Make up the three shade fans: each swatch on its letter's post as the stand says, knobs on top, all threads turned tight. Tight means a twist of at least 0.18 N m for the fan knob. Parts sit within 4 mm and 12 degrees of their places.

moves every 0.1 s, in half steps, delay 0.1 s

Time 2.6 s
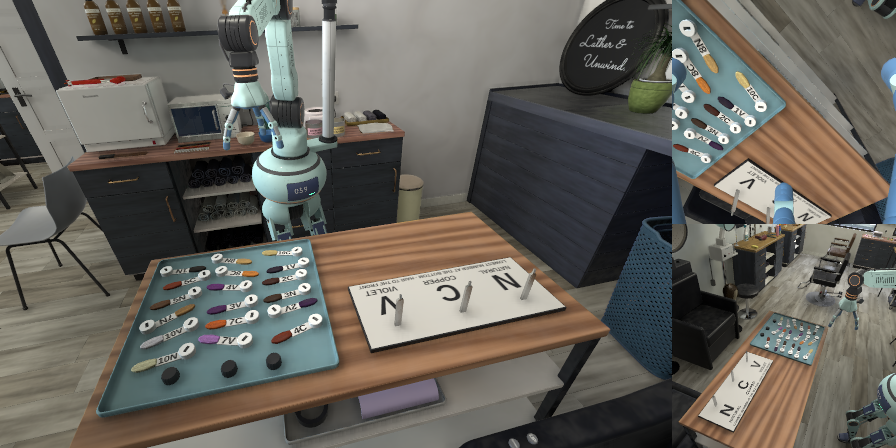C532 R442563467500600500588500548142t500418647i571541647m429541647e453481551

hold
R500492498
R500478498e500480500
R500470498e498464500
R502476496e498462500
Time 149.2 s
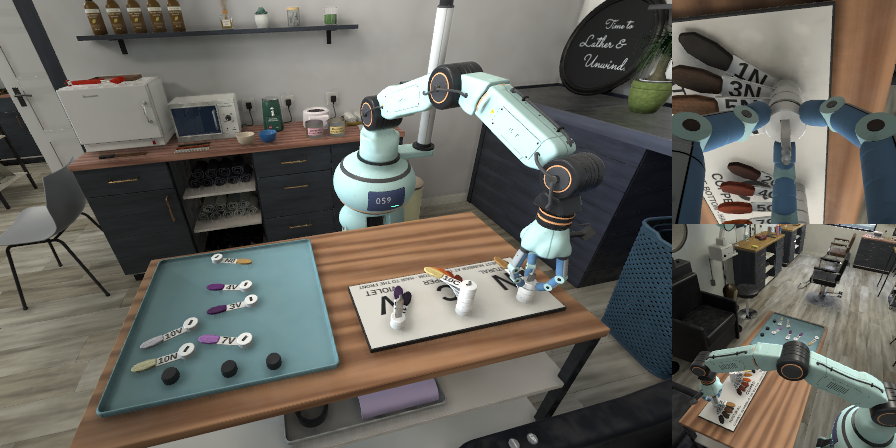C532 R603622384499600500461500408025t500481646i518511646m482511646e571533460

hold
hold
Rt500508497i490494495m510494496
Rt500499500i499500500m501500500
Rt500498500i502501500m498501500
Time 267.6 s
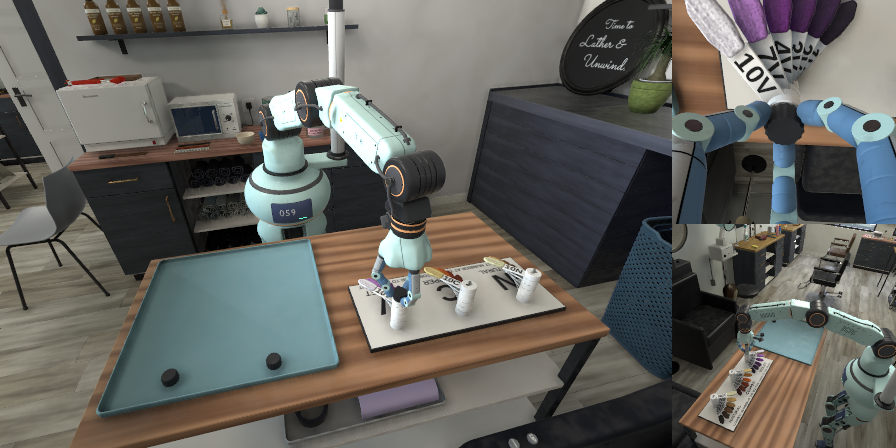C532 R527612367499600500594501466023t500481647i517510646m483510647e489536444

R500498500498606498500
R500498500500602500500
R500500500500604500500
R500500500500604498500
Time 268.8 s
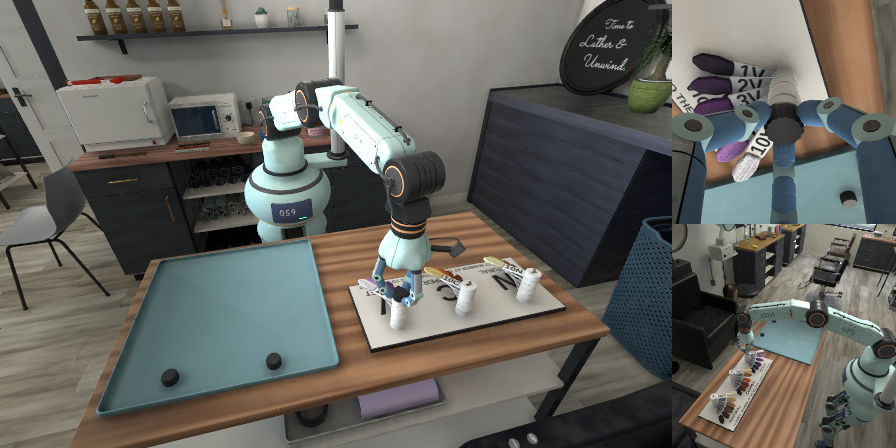C532 R527613367500600500434500425023t500481647i517509646m483510647e489536444

R500500500500536500500
R500498500498536500500
R500498500498536500500
R500500500500536500500
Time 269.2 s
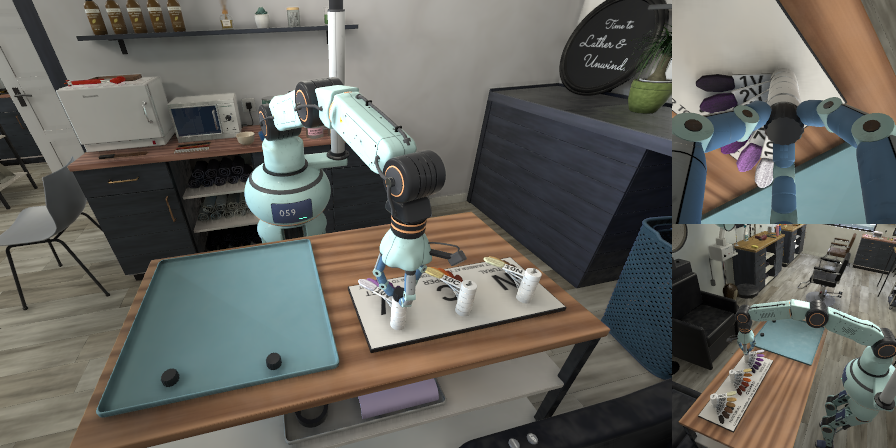C532 R527612367499600500415499447023t500481647i517510646m483510647e489536444

R500498500500536500500
R500498500500536500500
R500500500500534500500
R500498500500536500500
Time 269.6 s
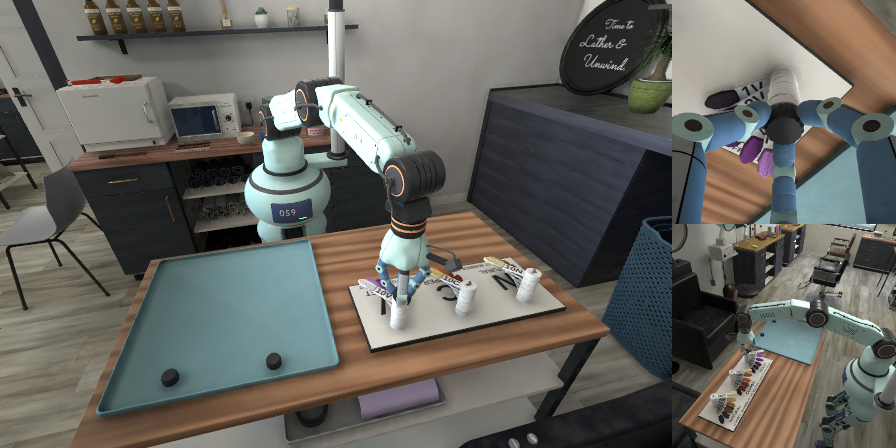C532 R527612367499600500404499471023t500481647i517510646m483510647e489536444

R500498500500536500500
R500500500500536500500
R500498500500528500500
R500498500500514500500
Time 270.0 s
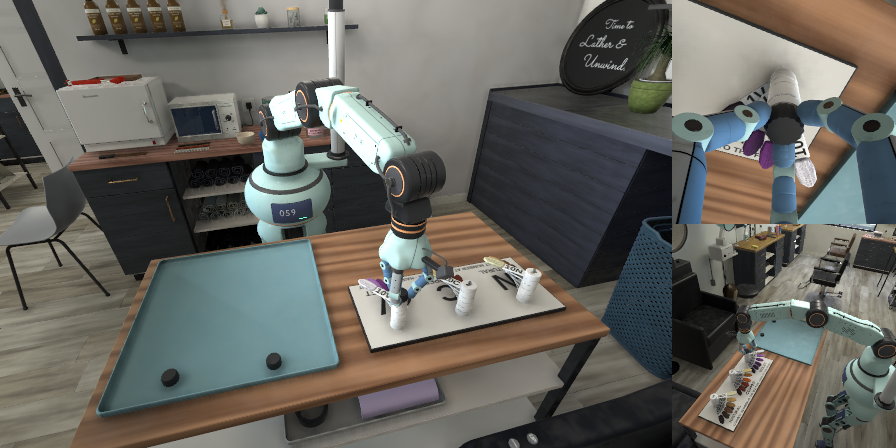C532 R527613367499600500400499498023t500481647i517510646m483510647e489536444

hold
hold
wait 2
Ri484493492m514488492
hold
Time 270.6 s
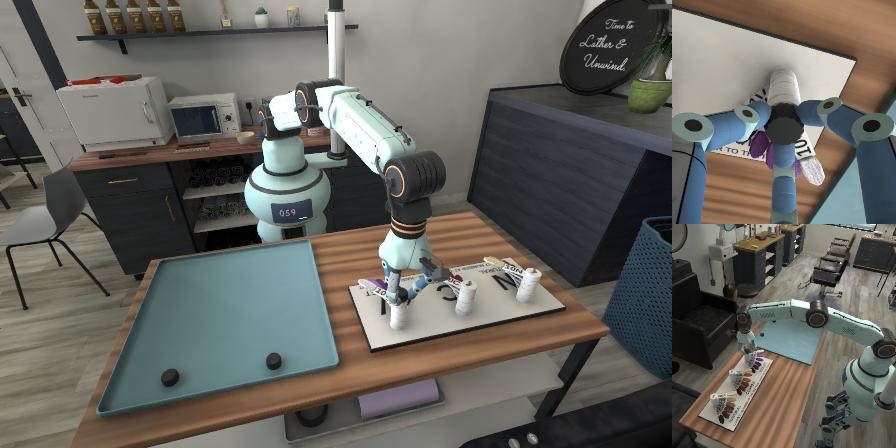C532 R527612367499600500400499505023t500481647i517510646m483510647e489537444

R500496502
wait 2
Rt500510496i488494494m511492494
Rt500503499i496498498m504497498
Rt500499500i501501500m499500500
R500498500t500497500i502502500m497501500
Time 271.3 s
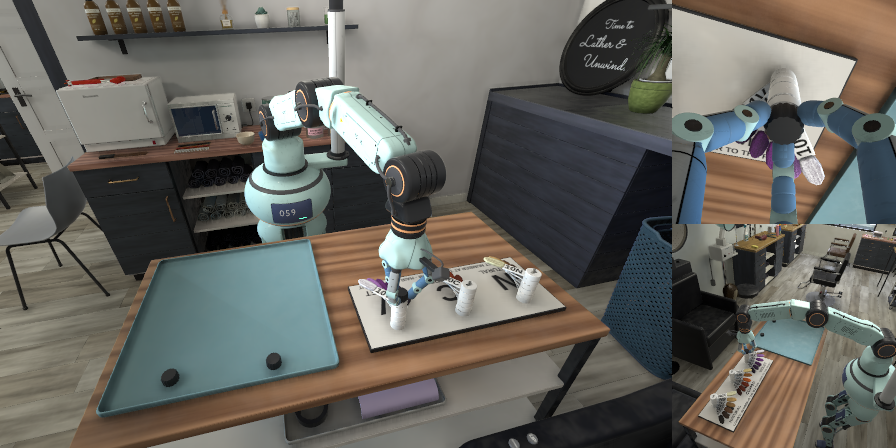C532 R527612367499600500400499504024t500480647i517510647m482510647e489536444

Rt500495500i504502500m496502500
Rt500494499i505503499m495503499
Rt500496500i503502500m497503500
Ri502501500
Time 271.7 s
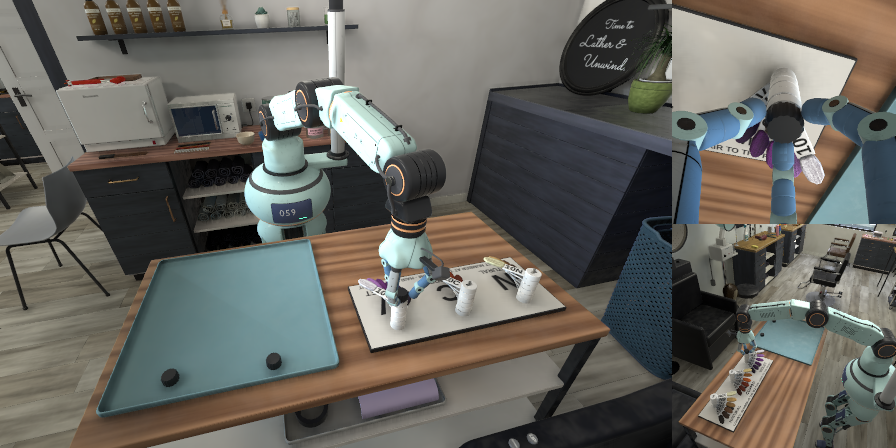C532 R527612367499600500400499504033t500475647i521512647m479511647e489536444

R500500500500492500500
R500500500500454500500
R500500500500412500500
R500500500500392500500
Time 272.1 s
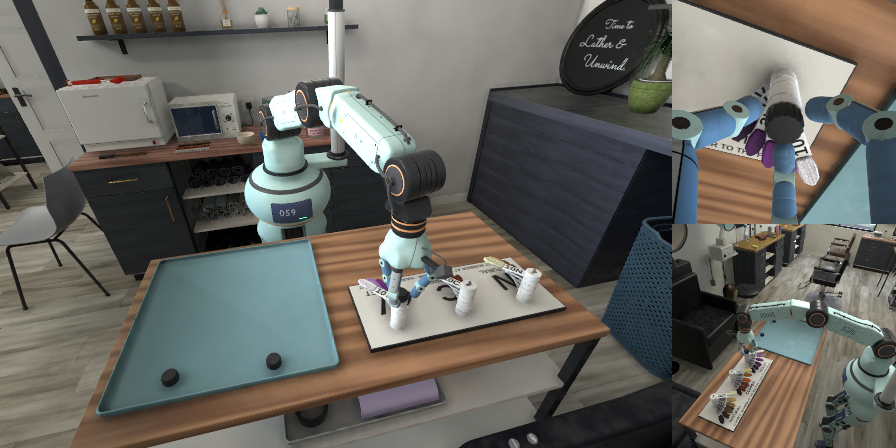C532 R527612367499600500400499490037t500473647i523513646m477513647e489536444

R500500500500390500500
R500500500500390500500
R500500500500388500500
R500500500500390500500
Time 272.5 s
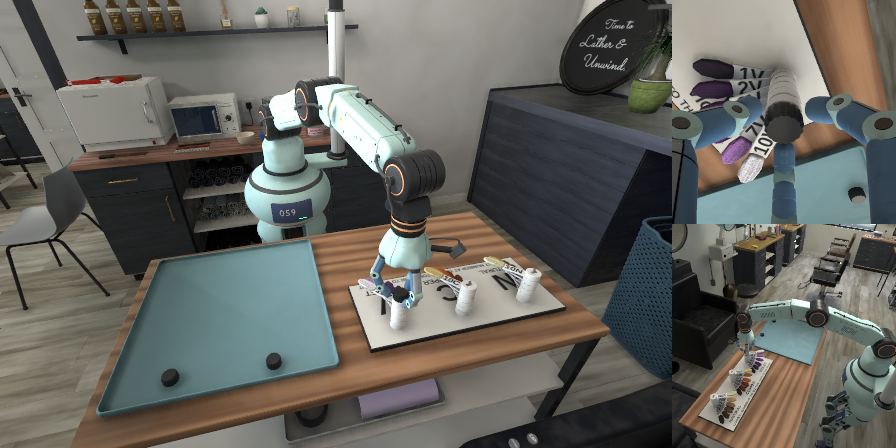C532 R527612367500600499439499421037t500473647i523513646m477513647e489536444

R500500502500392502500
R500500502500388502500
R500500500502388500500
R500500500502390500500
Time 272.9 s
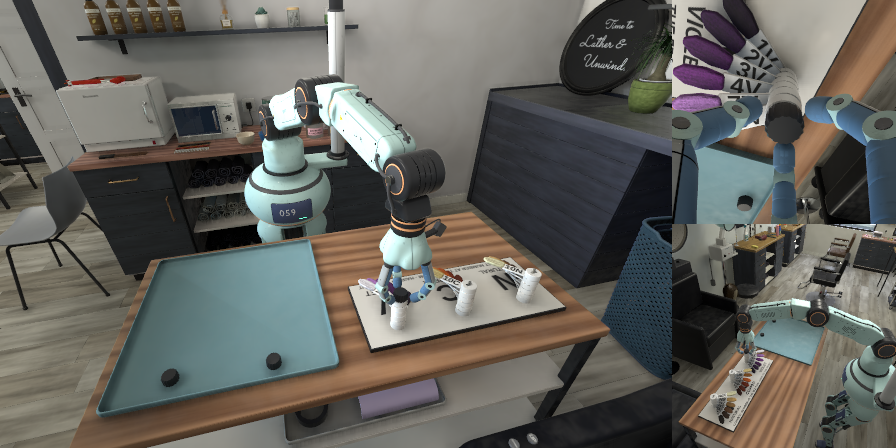C532 R527612367500600499518499402037t500473647i523513646m477513647e489535444

R500502500500388502500
R500500500500390502500
R500500500500390500500
R500500500500390500500
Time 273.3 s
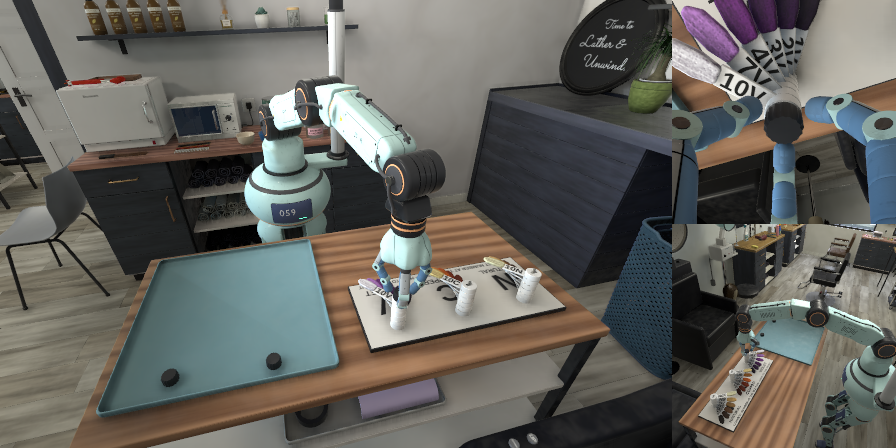C532 R527612367499600500585500447037t500473647i523513646m477513647e489536444

R500500500500390500500
R500500500500390502500
R500500500500388502500
R500500500500388500500
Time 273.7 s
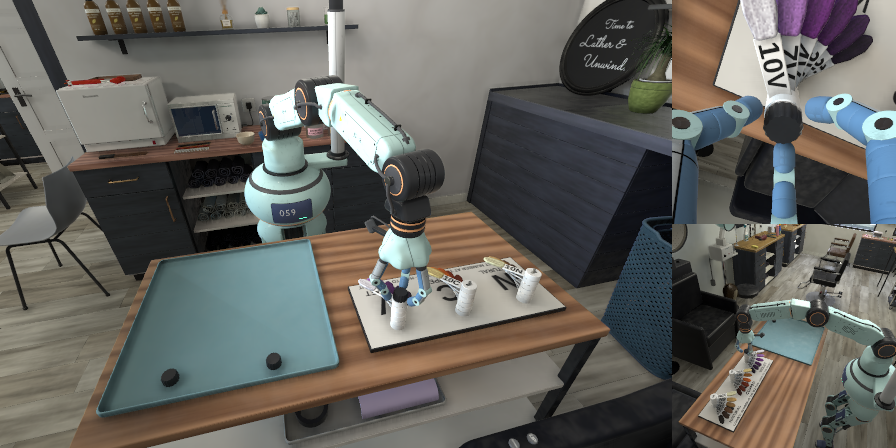C532 R527612367500600499597500526037t500473647i523513646m477513647e489535444

R500500500500390500500
R500500500500390502500
R500500500500396502500
R500500500500436500500
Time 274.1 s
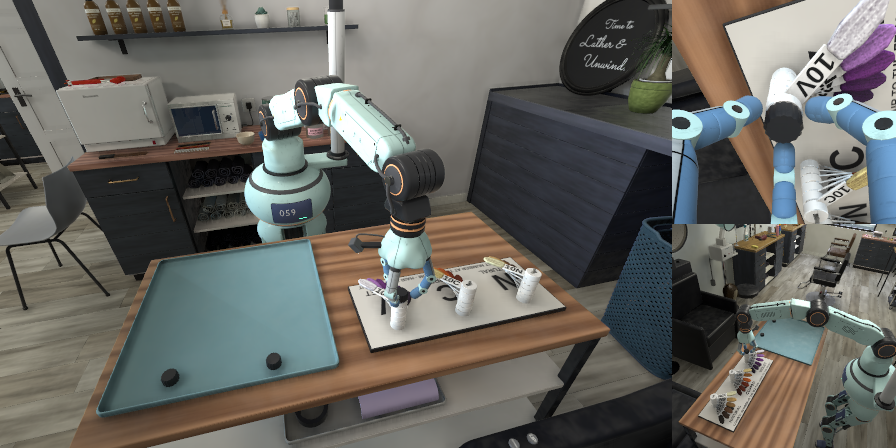C532 R527612367500600499546501589037t500473647i523513646m477513647e489535444

R500500500500476500500
hold
hold
hold
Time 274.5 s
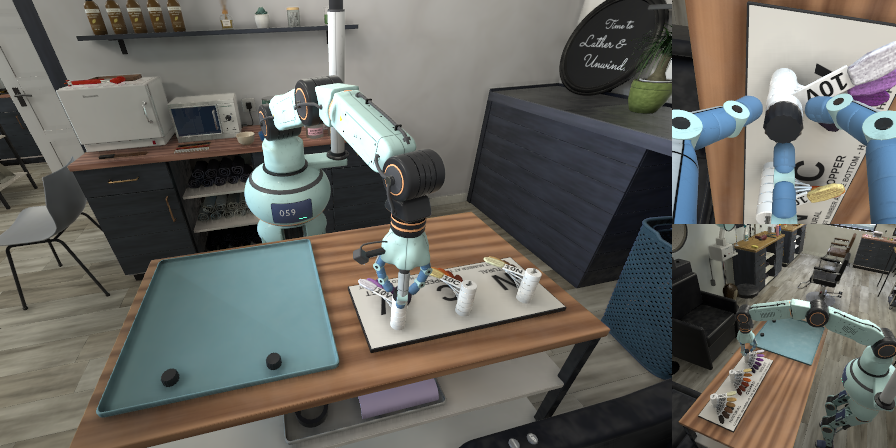C532 R527612367499600499518501598037t500473647i523513646m477513647e489535444

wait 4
Rt500506499i496498500m505497499
hold
Rt500506500i496497500m505497500
Rt500505500i496497500m504498500
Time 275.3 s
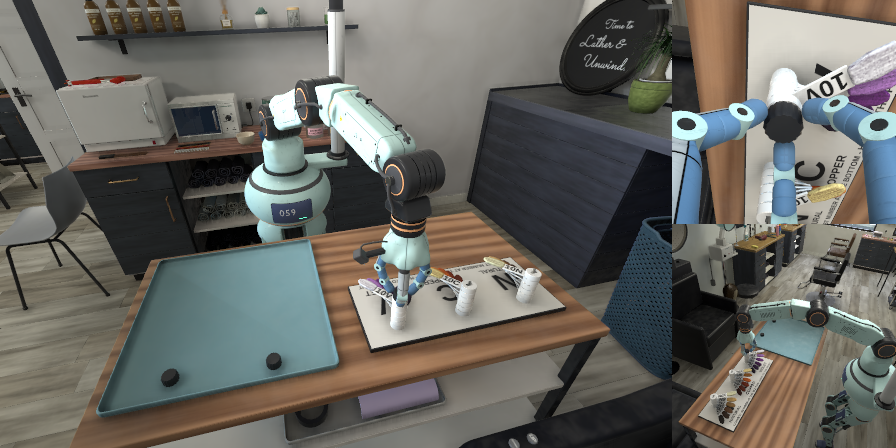C532 R527612367500600499518501598029t500478646i520512646m481511646e489535444

Rt500499500i496497500m504498500
Ri496498500m500499500
Rt500510495i489494494m511493494
Rt500521491i478488486m522487486
Rt500522490i477487484m524486484
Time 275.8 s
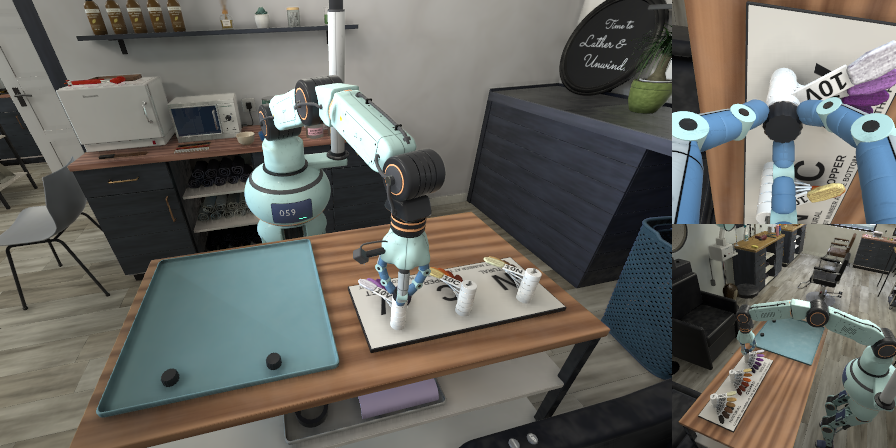C532 R527612367499600499518501598023t500479646i517509646m483509646e489535444

Rt500519491i479488486m522488486
R500500500500522500500i479487486m523487486
R500500500500558500500t500519491i478487486
R500500500500572500500i477487485m523486485
R500500500500556500500t500521490i475486484m525485484
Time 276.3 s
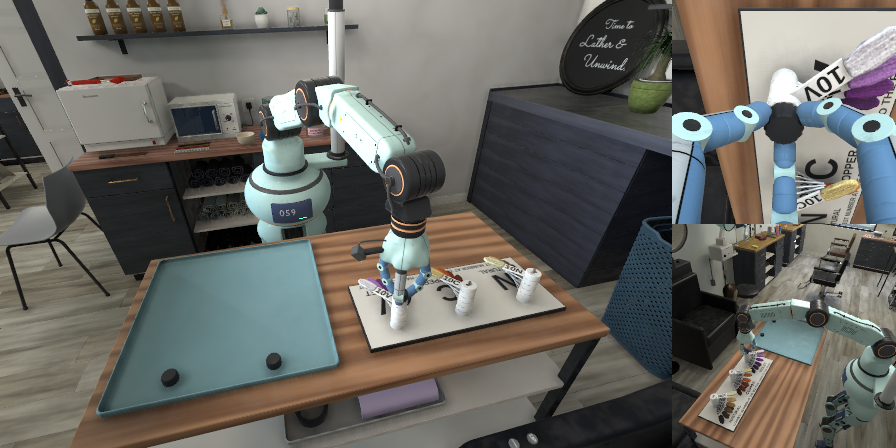C532 R527612367499600499538501593022t500481646i516510646m484510646e489536444

R502500500500542498500t500522488i474485482m527484482
R502502500500536498500i473484481m527484481
R500502500500536500500t500523488
R500502500500536500500t500524486i471484479m528482479
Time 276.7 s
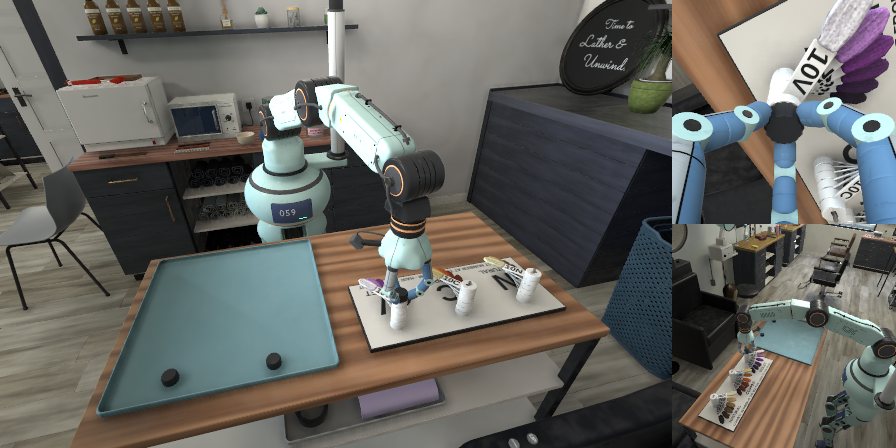C532 R527612367500600499568500573022t500481646i516509646m484510646e489536444

R500502500500536500500m529482479
R500502500500536500500
R502502500500536500500
R502502500500536500500
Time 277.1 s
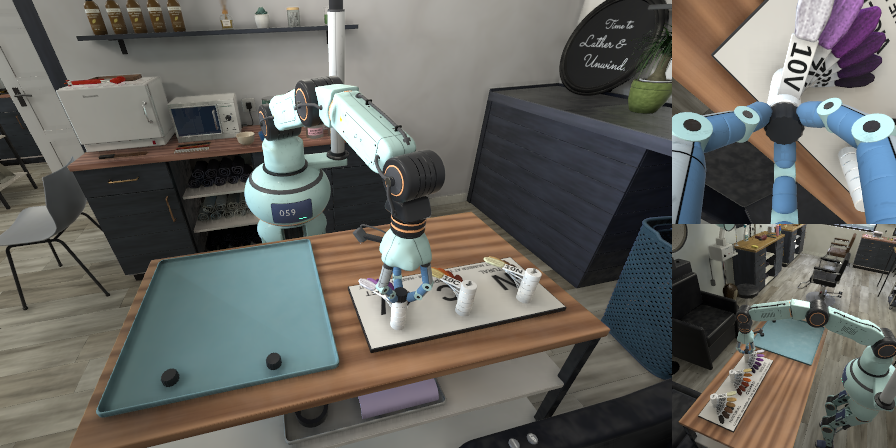C532 R527612367499600499586501552021t500482646i516510646m484510646e489536444

R500502500500536500500
R500502500500536498500
R502502500500536498500
R502502500500536500500
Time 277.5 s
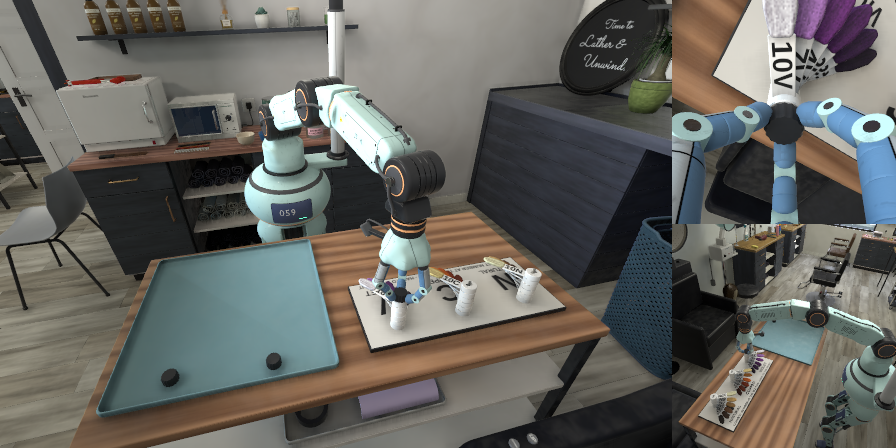C532 R527612367500600499597501526021t500482646i516510646m484510646e489536444

R502502500500536500500
R502502500500536500500
R500502500500528500500
hold
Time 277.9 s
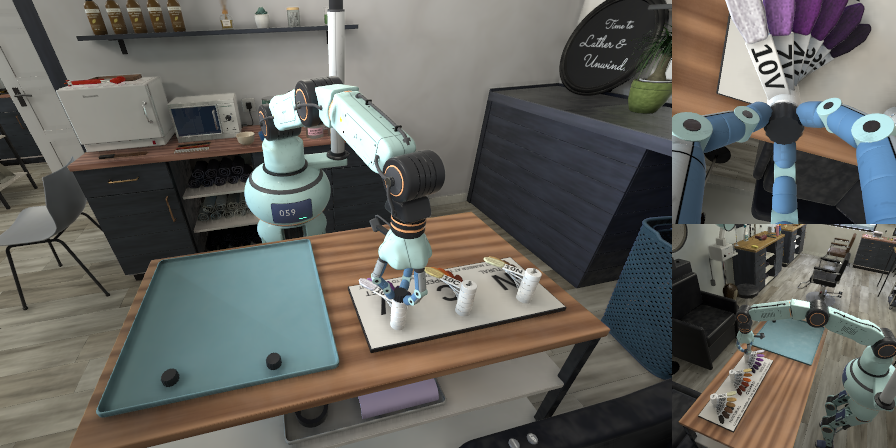C532 R527612367499600499600501499021t500481646i516510646m484510646e489536444

hold
R502502500500500500500
hold
hold
R500502500500526498500
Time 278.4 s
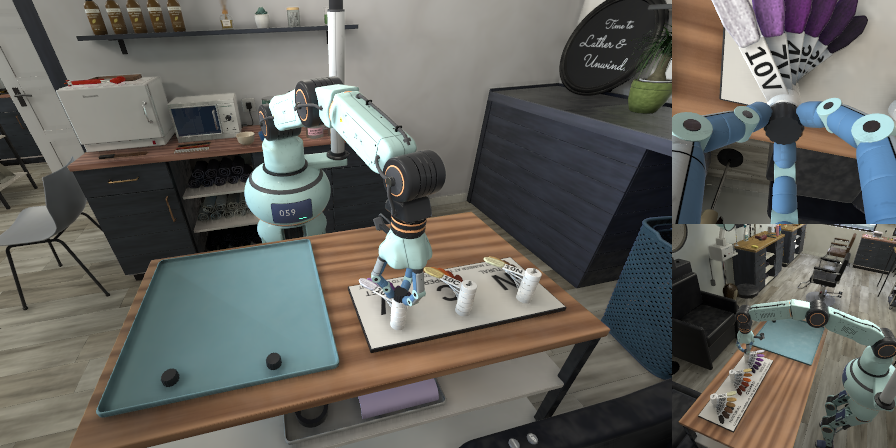C532 R527612367499600499600501493021t500482646i516510646m484510646e489536444

R500502500500554498500
R500502500500564500500
R502502500500564500500i470485479
R502502500500554500500
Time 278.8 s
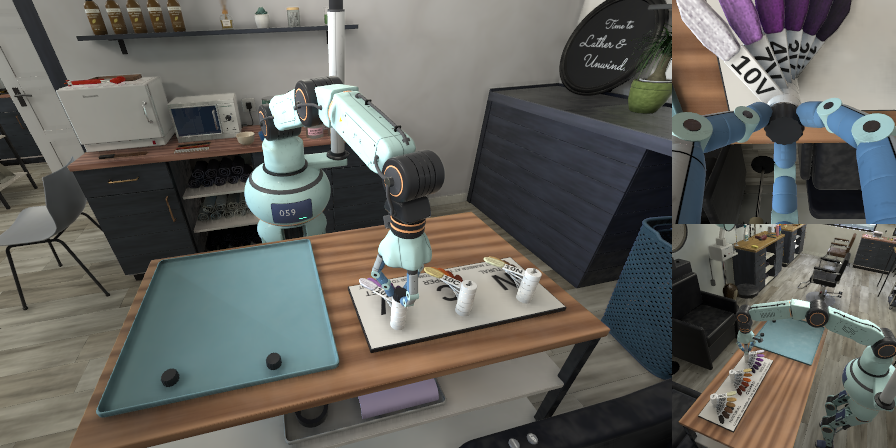C532 R527613367500600500592500462021t500482646i516510646m484510646e489536444

R500502500500544500500
R500502498500538500500
R500502498500536500500
R500502500500536500500
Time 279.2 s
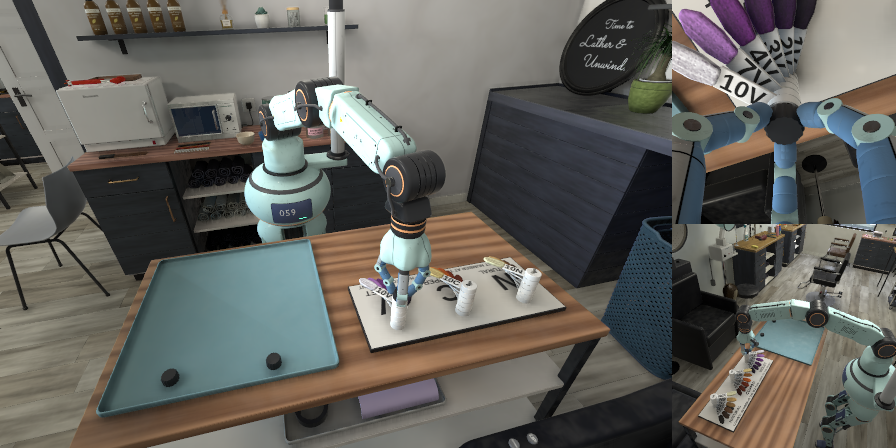C532 R527613367499600500573500432021t500482646i516510646m484510646e489536444

R500502500500536498500
R500502498500536498500i471485480m529482479
R500502498500536500500
R500502498500536500500
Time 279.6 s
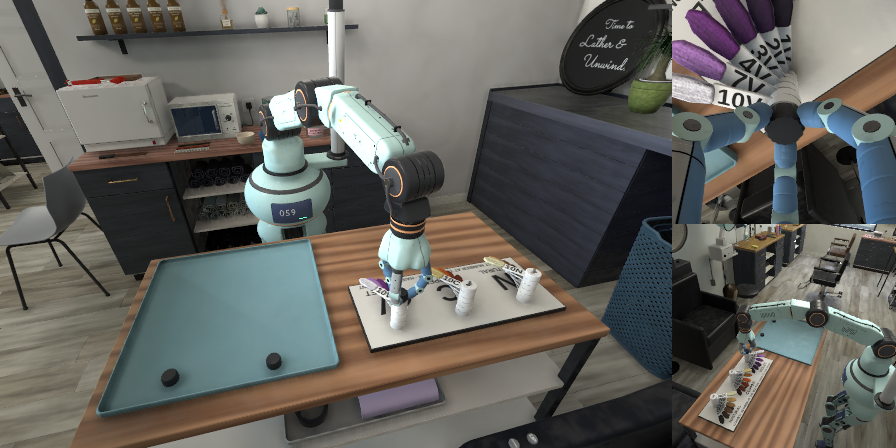C532 R527613367500600500552500415021t500482646i516510646m485511646e489536444

R500502498498536500500
R500502498498538500500
R500502498500538500500
R500502498500536500500i469487480
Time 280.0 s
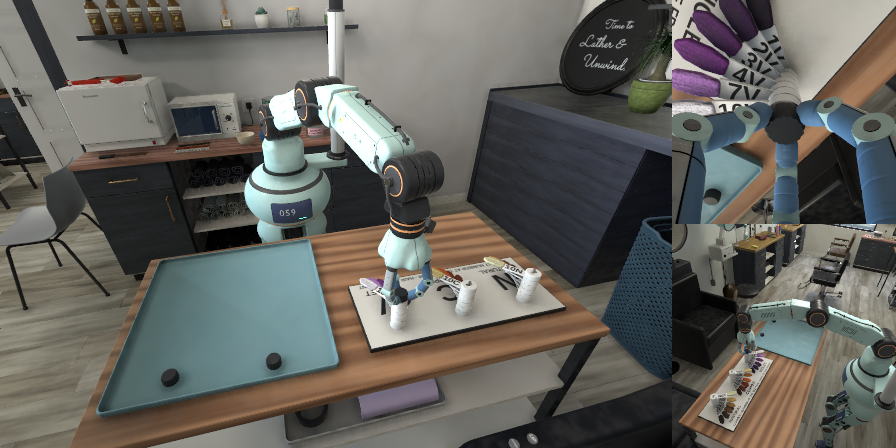C532 R527613367500600499527500404021t500482645i517509646m485511646e489536444

R502502498500536500500
R502502498500536500500i469488480m526480480
R500502498500534500500
R500502498500522500500
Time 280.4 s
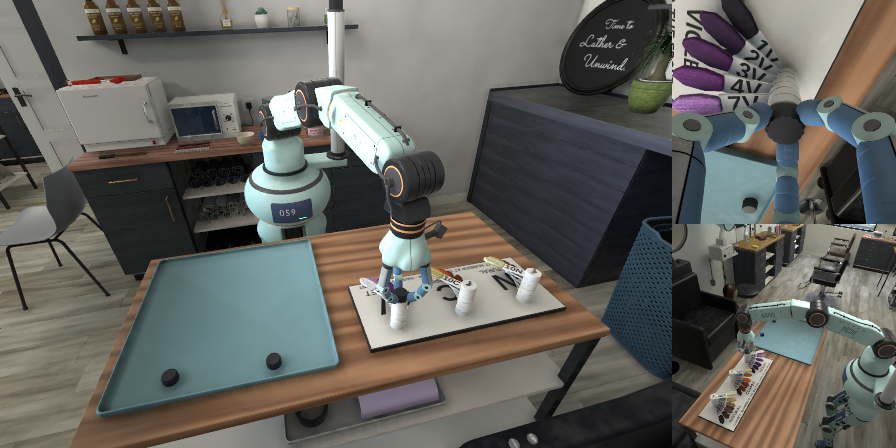C532 R527613367500600500500500400021t500482645i517509646m486512645e489536444

hold
Ri468489480m526479480
hold
R500502498498504500500
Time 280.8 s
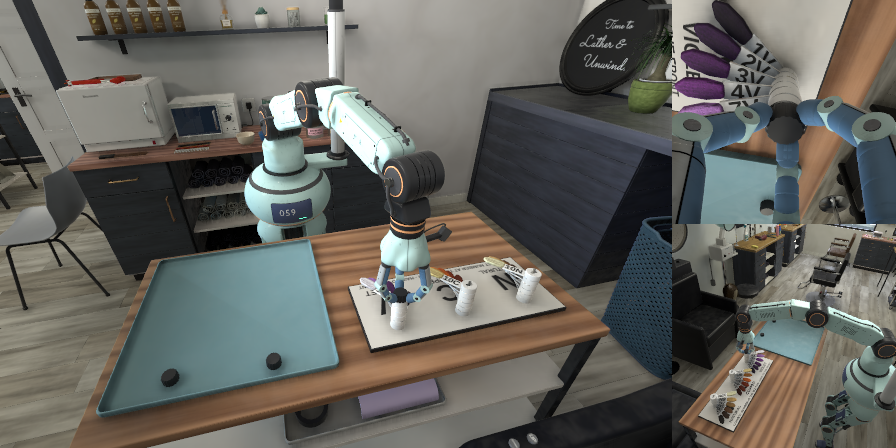C532 R527613367500600500491500400021t500482645i517509646m486512645e489536444

R500502498498516500500
R500502498500528500500
R500502498500534500500
R500502498500536500500t501524487i467490480m526478480
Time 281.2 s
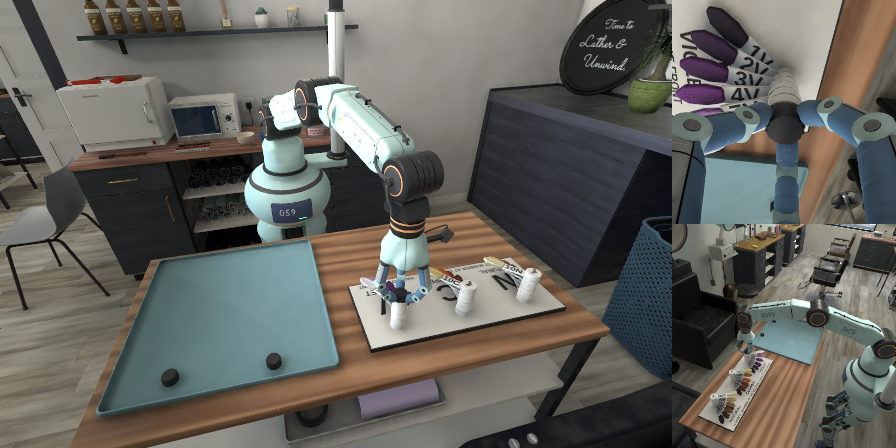C532 R527613367500600500480500402021t500482645i517509646m486512646e489536444

R500502498500536500500
R500502498500534500500
R500502498500522500500
hold
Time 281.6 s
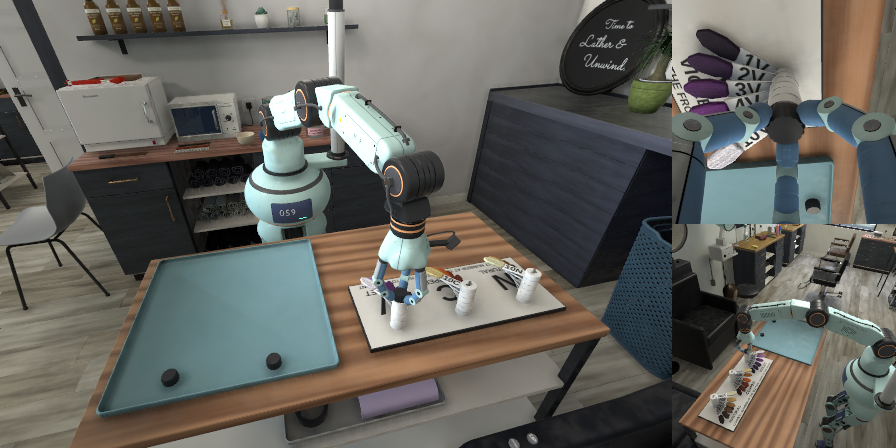C532 R527613367500600500456500410022t500482646i517509646m486512646e489536444

hold
Rt501518491i476489486m521484486
Rt500506497i490498496m507493496
Rt500499500i501501500m499500500
Rt500497500i502502500m497501500
Rt500496500i503503500m496502500
